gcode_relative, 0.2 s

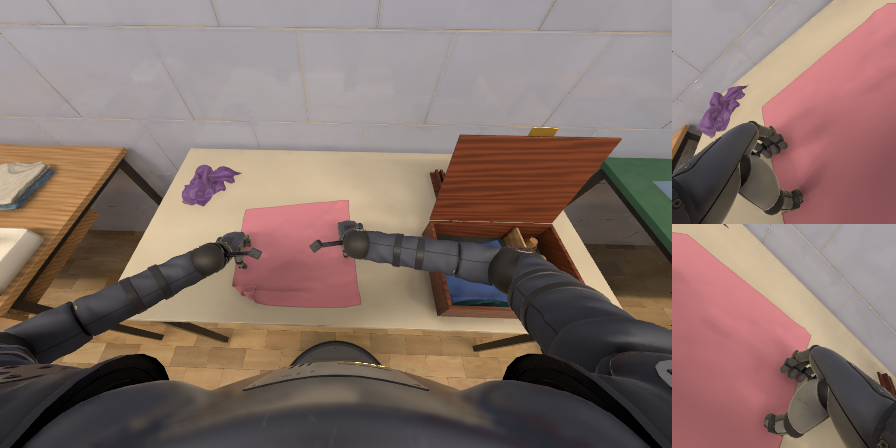R 486 -27 15, 0 0 -100, 99 11 0, 62, tips 15 8 125, 21 85 125, 4 85 125, -13 86 121, -28 88 109. L 448 290 14, 0 0 -100, -99 -11 0, 61, tips 15 -9 124, 21 -85 125, 4 -85 124, -13 -85 122, -28 -88 109. Base. Head 0 57. Camera 118 0 708, 54 0 -84, 0 -100 0

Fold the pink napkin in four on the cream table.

T1 G91 G1 X0.0 Y0.0 Z0.0 A0.0 B0.0 C0.0 S60.3
T1 M100 (thumb) -0.4 1.5 0.0
T1 M100 (index) 0.0 -2.7 0.0
T1 M100 (middle) 0.5 -2.1 0.5
T1 M100 (ring) 0.0 -2.1 0.0
T2 G91 G1 X0.1 Y0.0 Z0.7 A0.1 B0.1 C0.0 S60.1
T2 M100 (thumb) -0.1 -2.1 0.0
T2 M100 (index) 0.0 2.6 0.0
T2 M100 (middle) -0.1 2.2 0.7
T2 M100 (ring) 0.0 2.5 0.0
T2 M100 (little) -0.1 2.1 0.0
